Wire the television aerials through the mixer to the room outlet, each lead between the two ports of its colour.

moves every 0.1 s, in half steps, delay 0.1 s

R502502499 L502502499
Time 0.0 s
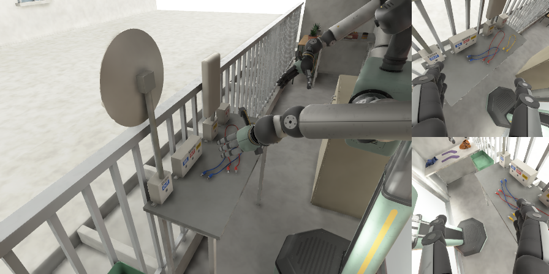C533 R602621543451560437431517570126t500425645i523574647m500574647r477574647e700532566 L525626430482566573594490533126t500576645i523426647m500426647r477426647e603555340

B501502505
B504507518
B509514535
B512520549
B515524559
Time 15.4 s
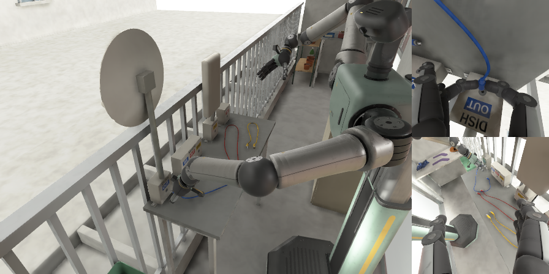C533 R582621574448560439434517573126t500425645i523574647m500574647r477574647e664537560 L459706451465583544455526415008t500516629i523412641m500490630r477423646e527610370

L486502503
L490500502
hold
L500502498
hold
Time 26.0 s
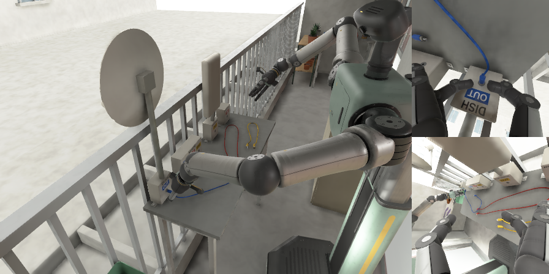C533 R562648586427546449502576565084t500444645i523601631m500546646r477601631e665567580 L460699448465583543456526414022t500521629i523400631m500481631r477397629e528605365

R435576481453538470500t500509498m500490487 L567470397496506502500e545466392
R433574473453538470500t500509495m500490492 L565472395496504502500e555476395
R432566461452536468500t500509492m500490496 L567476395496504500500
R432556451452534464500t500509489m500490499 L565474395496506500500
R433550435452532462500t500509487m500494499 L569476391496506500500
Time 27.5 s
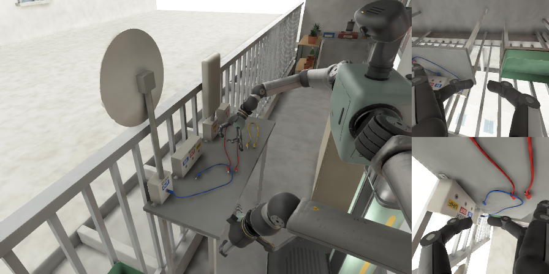C533 R516689526440566454575525439023t500478629i523601631m500519631r477601631e629631583 L511676372465585539445516418022t500521629i523399631m500481631r477397629e596603303

R443526391492522466500t500503499i500501499m500497499r500501499 L502500496
R427522397496524468500t500500501i500502498m500505502r500502498
R414516408501524472500i500503497r500503497
R404514422503522476500m500503502
R411520444505520480500
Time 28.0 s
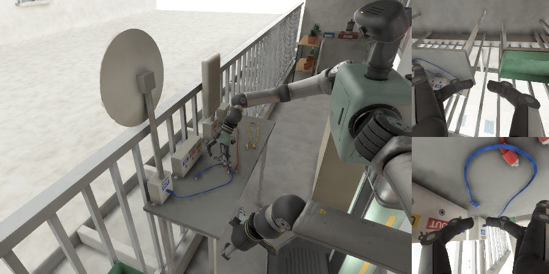C533 R497695498453579460563499423020t500480628i523600631m500518630r477600631e595643564 L512675370465585539445515418022t500521629i523399631m500481631r477397629e598604302

R434538467503514488500
R461554488502508494500
R482554501 L504500502
R492536504
R500520504
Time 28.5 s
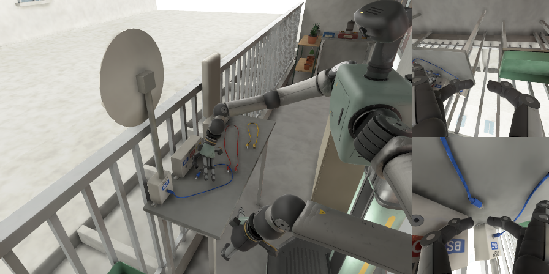C533 R481706490458585467554494416022t500479629i523600631m500519631r477600631e578642547 L512675370465585539445515418022t500521629i523399631m500481631r477397629e598604302

hold
R502502500
hold
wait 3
R502500502
R502500504 L502500504
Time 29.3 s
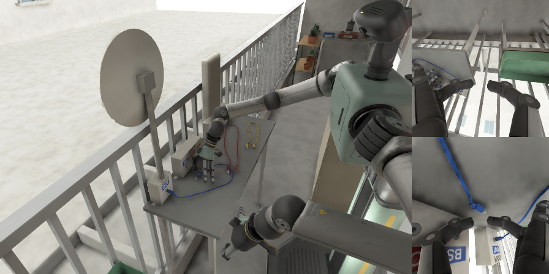C533 R481708490458584467554495416022t500479629i523600631m500519631r477600631e578643546 L512675370465585539445515418022t500521629i523399631m500481631r477397629e598604302

hold
hold
hold
R502510502
R502518504
R502526504500502500500
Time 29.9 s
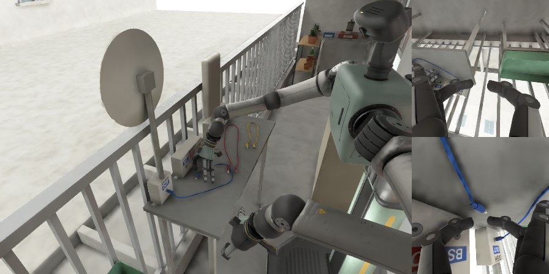C533 R481709491458584467554495416022t500479629i523600631m500519631r477600631e579643546 L512675370465585539445515418022t500521629i523399631m500481631r477397629e598604302

R502528504500504500500
R502528502
R500522502500502502500
R502514502i500502498
Ri500498501
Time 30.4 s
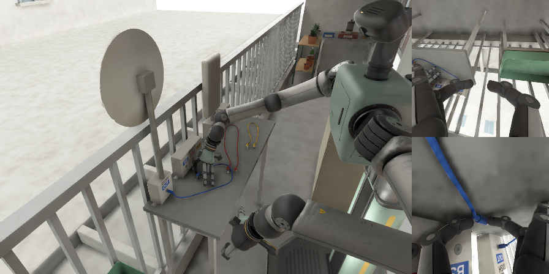C533 R481715491457584468553494415022t500479629i523602629m500519631r477600631e579646545 L512675370465585539445515418022t500521629i523399631m500481631r477397629e598603302

Ri500500499 L502502500
Ri500498501
Rt500500501i500498502
Rt500501501i500501499m500498500r500502498
Rt500505501i500501499m500495500
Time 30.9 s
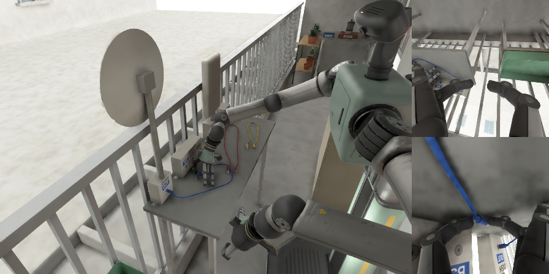C533 R481715491457584467553494415022t500479628i523602630m500519631r477600631e579646545 L512675370465585539445515418022t500521629i523399631m500481631r477397629e598604302

Rm500495500
Rm500495500
Rt500503500m500495499
Rt500498500m500499499
Rt500507496i500498502m500487492r500502498
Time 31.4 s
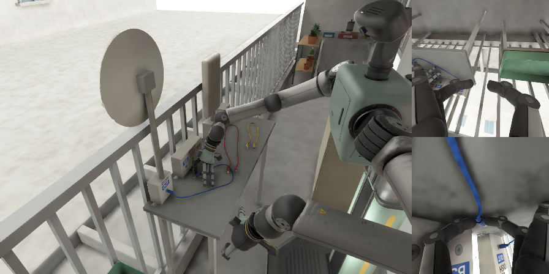C533 R481715491457584467553494415012t500484629i523603629m500514631r477599632e579646545 L512675370465585539445515418022t500521629i523399631m500481631r477397629e598604302

Rt500515490i500495504m500475481r500499501
Rt500521485i500492507m500469473r500496503
Ri500493506m500471475r500494505
Rt500522485i500494505m500469474r500494505
Ri500491507r500493505
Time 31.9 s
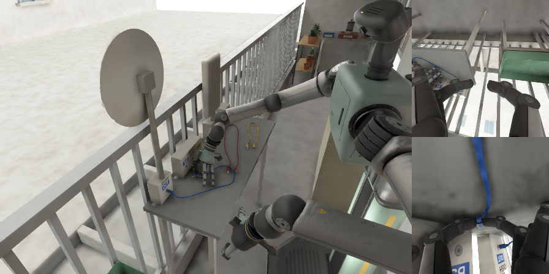C533 R481715491457584467553493415008t500485628i523603629m500511629r477595635e579646545 L512675370465585539445515418022t500521629i523399631m500481631r477397629e598604302

Ri500490508m500468473r500496503
R504508502t500521484i500489509m500468472r500498501
R506498502
R510486500
R516468495504502504500t500521483i500491507m500468471r500497502
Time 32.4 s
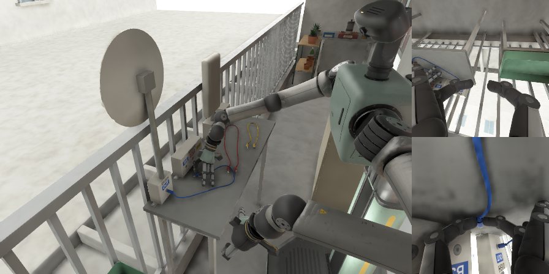C533 R482714491458584466553493415007t500486629i523598633m500511631r477588640e579645545 L512675370465585539445515418022t500521629i523399631m500481631r477397629e598604302

R520448489502506502500r500495503
R521432477498516500500t500519486i500496502m500471476
R520426463494528500500t500516489i500496503m500475481r500495503
R518424447492542498500t500512492i500495503m500479486r500495503
R511430435490552496500t500511493i500495503m500482488r500497502
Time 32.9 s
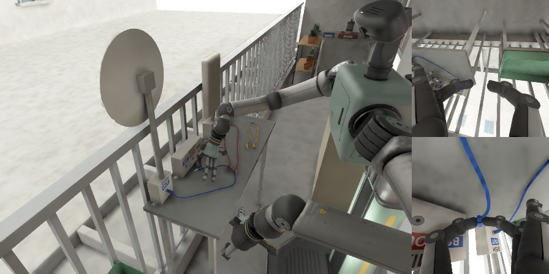C533 R486700486454584471542492410007t500486629i523587641m500511631r477584643e581645548 L512675370465585539445515418022t500521629i523399631m500481631r477397629e598604302

R499458428490554496500t500513491i500498501m500478485r500500499
R486486423488556499500t500516489m500475481r500503498
R483506427488556499500t500518487m500473478r500503498
R485518447488554499500t500520485m500470474r500499500
R501534512492546498500t500521483m500468471r500498501
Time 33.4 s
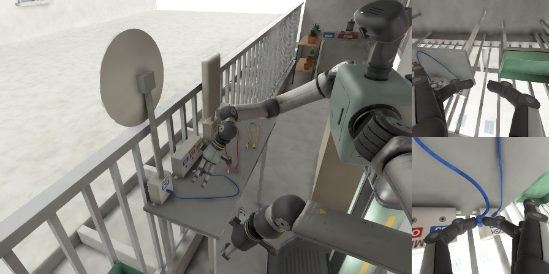C533 R484690467445583488493482402007t500486629i523584643m500511631r477583643e573648531 L512675370465585539445515418022t500521629i523399631m500481631r477397629e598604302

R515550573494536498500t500519486i500499501m500471476r500497501
R521560597494528500500t500516489i500498501m500475481r500496502
R516558583494520500500t500513492m500480486r500495502
R499546560496514500500t500510493i500501499m500483489r500496502
R480528539498510500500i500501499r500498501
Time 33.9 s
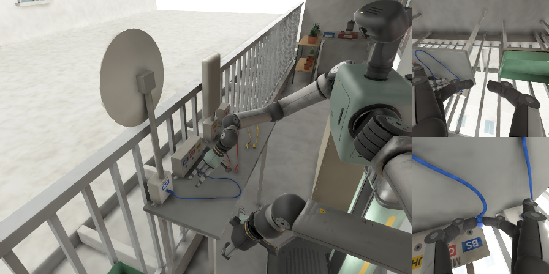C533 R486703482444583500463475410007t500486629i523582644m500511631r477579645e581654536 L512675370465585539445515418022t500521629i523399631m500481631r477397629e598604302

R471516525498508500500i500499500r500499500
R471508517
R476502511
R484500509i500497501r500501499
R492500506
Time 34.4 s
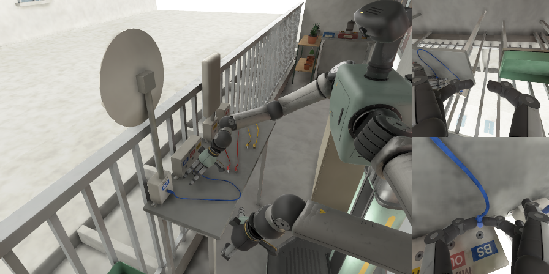C533 R480707488445583502458474413008t500485629i523581644m500511631r477576646e580652537 L512675370465585539445515418022t500521629i523399631m500481631r477397629e598604302

hold
hold
hold
hold
R502496506
R502494510500498500500
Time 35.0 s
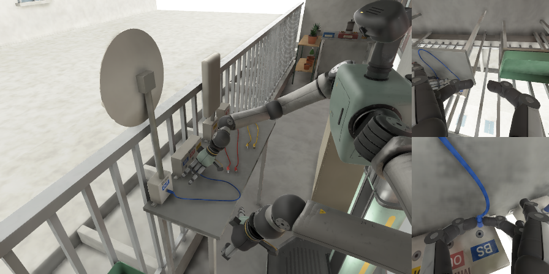C533 R478707489444583502458474413008t500485629i523579645m500511631r477577645e579651537 L512675370465585539445515418022t500521629i523399631m500481631r477397629e598604302

R503492512500496500500
R503492512500496500500
R500494508
R502500504500498500500
hold
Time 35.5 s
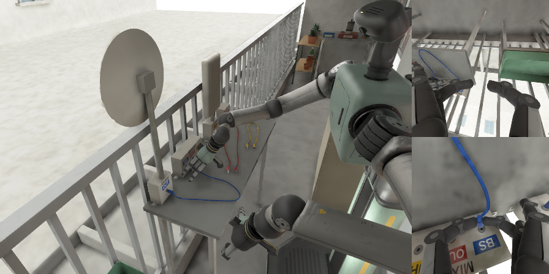C533 R478705492444583501460474412008t500485629i523579645m500511631r477577645e580651539 L512675370465585539445515418022t500521629i523399631m500481631r477397629e598604302

hold
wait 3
R496500502500500502500
R490500504502502504500
R488502507
R488502505
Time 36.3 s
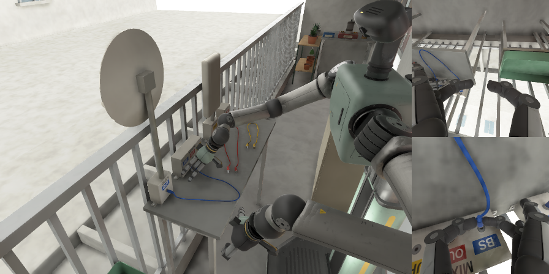C533 R477705492443582502460475412008t500485629i523579645m500511631r477577645e579650539 L512675370465585539445515418022t500521629i523399631m500481631r477397629e598604302

R490500504
R494500504
R498500504
hold
hold
R500500500
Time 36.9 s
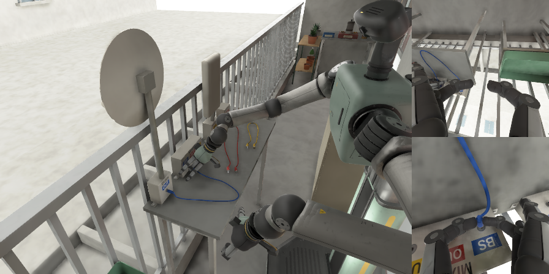C533 R475705493443582502460475412008t500485629i523579645m500511631r477577645e578649539 L512675370465585539445515418022t500521629i523399631m500481631r477397629e598604302

hold
R502500500
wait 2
R500500502
R498500502
R496500502
hold
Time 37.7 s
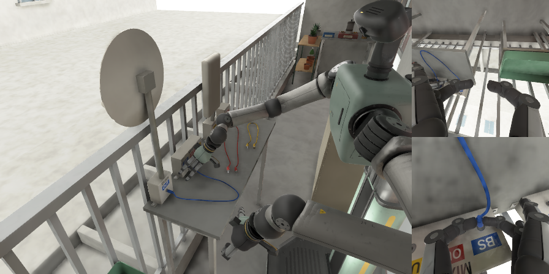C533 R474705493443582502460475412008t500485629i523579645m500511631r477577645e578649538 L512675370465585539445515418022t500521629i523399631m500481631r477397629e598604302

R496500504t500511493i500499500m500482488r500501500
R494500506t500514491m500479485
R494500506t500516489m500476482
R492500506t500518487m500473478
R490500508t500520485m500470475
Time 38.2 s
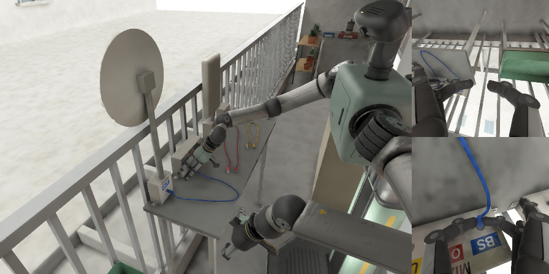C533 R474705493443582502460475412008t500486628i523577645m500511631r477578645e578649538 L512675370465585539445515418022t500521629i523399631m500481631r477397629e598604302

R488500509t500521483m500468471
hold
hold
R492500510
R493500512
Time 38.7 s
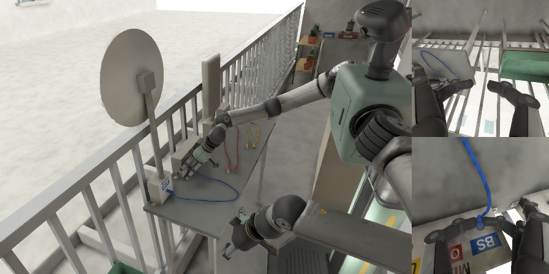C533 R473705494443582502460475412008t500486628i523577645m500511631r477578645e577649538 L512675370465585539445515418022t500521629i523399631m500481631r477397629e598604302

hold
R491500512
R488500509
R488500507
R486498507
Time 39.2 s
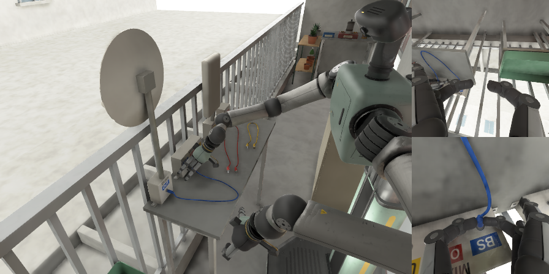C533 R473705494443582502460475412007t500486628i523577645m500511631r477578645e577649538 L512675370465585539445515418022t500521629i523399631m500481631r477397629e598604302

hold
R494500506
R494500508
R492500508
R490500510
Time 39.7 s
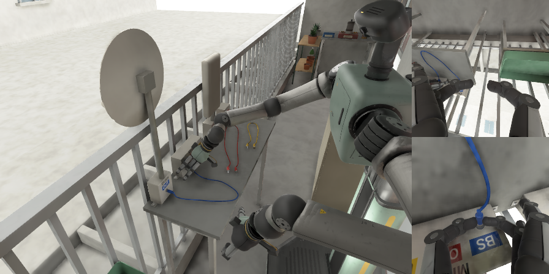C533 R471705494443582502460475412007t500486628i523577645m500511631r477578645e576648537 L512675370465585539445515418022t500521629i523399631m500481631r477397629e598604302

R486498511
R485498513
hold
hold
hold
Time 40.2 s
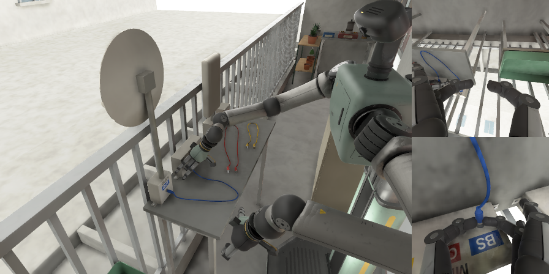C533 R470705495443582502460475412007t500486629i523577645m500511631r477578645e576647537 L512675370465585539445515418022t500521629i523399631m500481631r477397629e598604302

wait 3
R498500504t500512492m500481487
R500500502t500500499m500499500
Rt500499500m500500501
R502502502m500501500
R506502500t500499500m500502500
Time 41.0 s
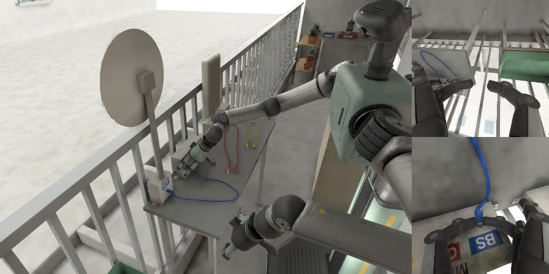C533 R470705495443582502460475412008t500485628i523577645m500511631r477578645e576647537 L512675370465585539445515418022t500521629i523399631m500481631r477397629e598604302

R510504498t500498500i500502499m500502500r500502499e502498506
R518504495500498500500t500495500i500503499m500506500r500503499
R522502493498496498500i500514493m500506499r500513493
R524502493498496496500i500517491r500516491
R520502493498496496500i500516490m500502500r500515490
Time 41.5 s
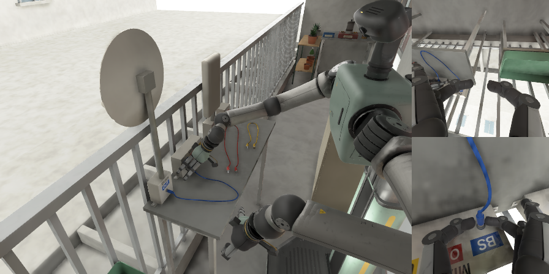C533 R472705494444583501461474412016t500482628i523582643m500516631r477582643e577648539 L512675370465585539445515418022t500521629i523399631m500481631r477397629e598604302

Ri500511492r500512491
Rr500509493
R502502500t500500501
Ri500504496
Rr500501499
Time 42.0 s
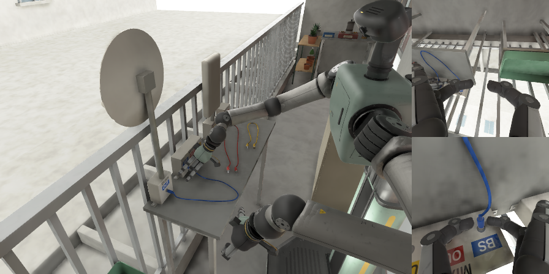C533 R475706493445584499462474411020t500480629i523600632m500518631r477602630e578648539 L512675370465585539445515418022t500521629i523399631m500481631r477397629e598604302

Ri500503497
Rt500502500i500503497m500498500
R502508500t500505500m500495500
R500514498m500495500
R500512498t500504500m500495500
Rt500504500m500495500
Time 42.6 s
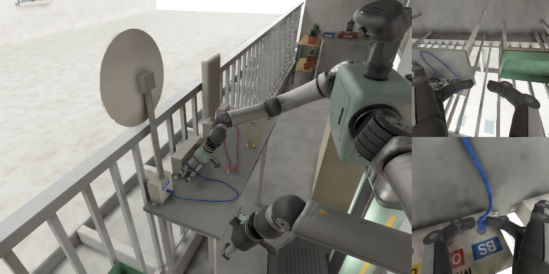C533 R475707493445584499462474411013t500483629i523599632m500514631r477601631e578649538 L512675370465585539445515418022t500521629i523399631m500481631r477397629e598604302

hold
Rt500504500
Rt500502497i500503497m500494496r500501499
Rt500507495i500499501m500487492r500497502
Rt500505496i500496503m500489494r500493505
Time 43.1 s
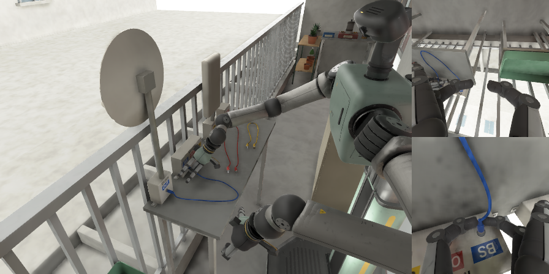C533 R475707493445584499462474411006t500487629i523599633m500510631r477601631e578649538 L512675370465585539445515418022t500521629i523399631m500481631r477397629e598604302

Rt500504498i500494505m500492496r500492506
Ri500494504r500495504
Ri500493505m500493497r500498501
Rt500503498m500494497
R500494504t500503499i500495503m500494498
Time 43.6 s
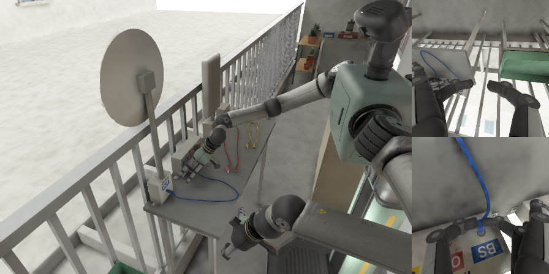C533 R475708493445584499462474411004t500487628i523591638m500509630r477589640e578649538 L512675370465585539445515418022t500521629i523399631m500481631r477397629e598604302

R500490506t500502499i500499501m500495498r500498501
R498490506r500497502
R494494506t500503499m500494497r500496502
R490496508i500502498
R488496509
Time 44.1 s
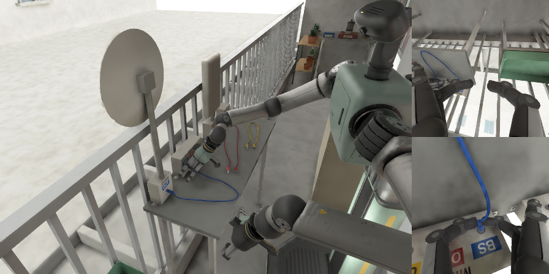C533 R475706493445584499462475411004t500487629i523589640m500509631r477586641e577648538 L512675370465585539445515418022t500521629i523399631m500481631r477397629e598604302

R486496511i500501499m500493497r500496502
R485496513t500504498m500493496r500495502
R483496515i500503498r500495502
R481496515500502502500m500492496r500496502
R479496515t500506497m500490495
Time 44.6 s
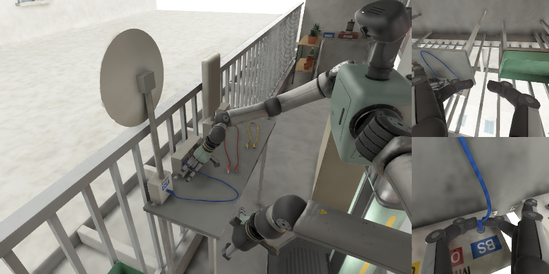C533 R474706493445584499463475411004t500487628i523586642m500509630r477580644e577648538 L512675370465585539445515418022t500521629i523399631m500481631r477397629e598603302

R481496515t500507497m500488494
Ri500503498m500487493
hold
hold
R488496511
R496498506
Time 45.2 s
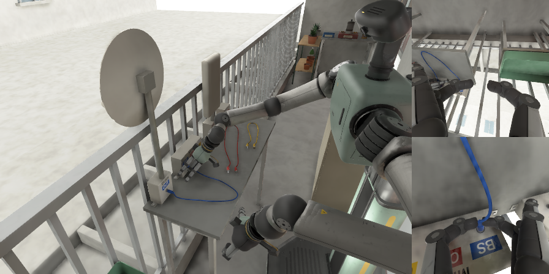C533 R473706493445584499463475411004t500487628i523587642m500509630r477578645e577648538 L512675370465585539445515418022t500521629i523399631m500481631r477397629e598603302

R500500502
R502500500m500489494
R504500500t500506497
Rt500505497m500491495
Rt500504498m500492496r500499500
Rm500493497
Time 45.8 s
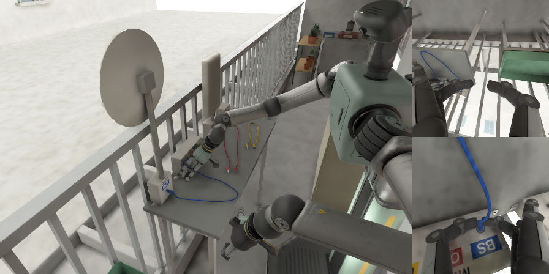C533 R473706493445583500462474411003t500487628i523587642m500509630r477578645e577648538 L512675370465585539445515418022t500521629i523399631m500481631r477397629e598603302

Rt500503499m500494497r500501500
Ri500503498m500495497r500503499
Rt500503499i500504497m500495498r500504498
R504502500t500500499i500508495m500499498r500508496
Rt500496500m500505499r500514492
R506502500t500493501i500514489m500510500r500517489
R506500500t500492501i500511491m500510500r500513491
R504500500t500495500r500511491
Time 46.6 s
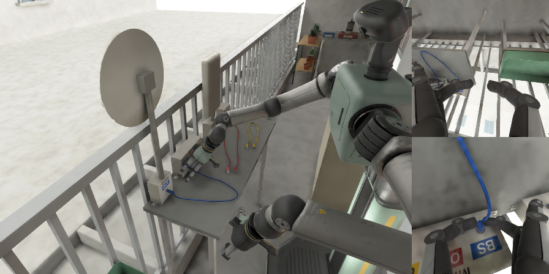C533 R474706493445583499462474411008t500485629i523591638m500511630r477589639e577648538 L512675370465585539445515418022t500521629i523399631m500481631r477397629e598604302

R504498500i500507494m500503500
R508488498i500504496
R512472495i500504496
R522452495500494500500
R532442496502482502500
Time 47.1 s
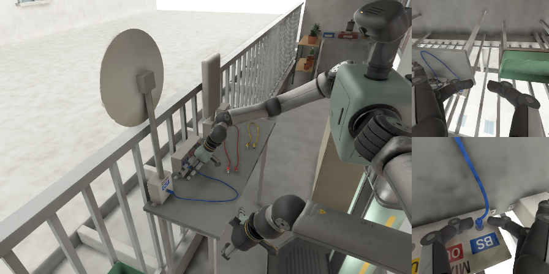C533 R475704493445583499462474411022t500479629i523601631m500519631r477602629e578649539 L512675370465585539445515418022t500521629i523399631m500481631r477397629e598604302

R538462502504466502500
R543490510504452502500
R543504514504444504500
R541502514504442506500
R541500512504440504500
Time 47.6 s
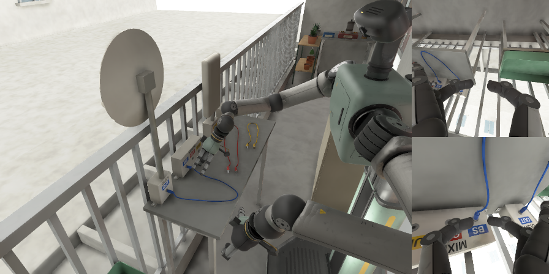C533 R485696493446582484495477403023t500479629i523603629m500519631r477603629e584647550 L512675370465585539445515418022t500521629i523399631m500481631r477397629e598604302

R541498512504442504500
R541496512504442504500
R541494512504442504500
R539496512504442504500
R541500512504442504500
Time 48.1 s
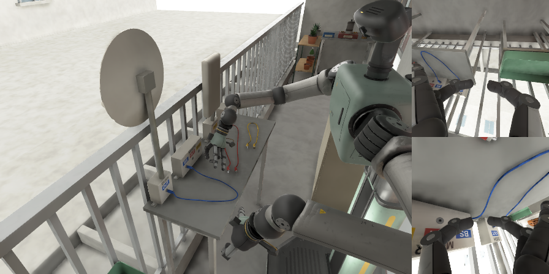C533 R496695495458582461548483414022t500479629i523603629m500519631r477603629e590642560 L512675370465585539445515418022t500521629i523399631m500481631r477397629e598604302

R541506510504442504500
R539508510504442504500
R541510510506442504500e482472503
R539510510506442504500e476454507
R538512508506442504500e470440507
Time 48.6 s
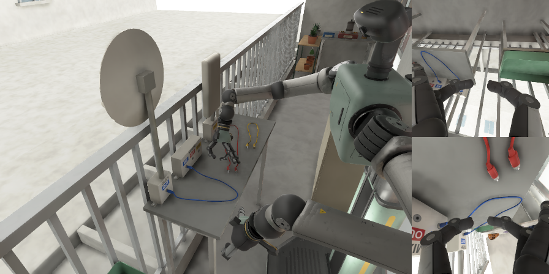C533 R507696498480583448586489450022t500479629i523603629m500519631r477603629e589636563 L512675370465585539445515418022t500521629i523399631m500481631r477397629e598603302

R539512510504442504500e466438502
R540512508504442504500e468442496
R538516508506442504500e465450486
R530526507506448504500e459460476
R520534505504458504500e465472474
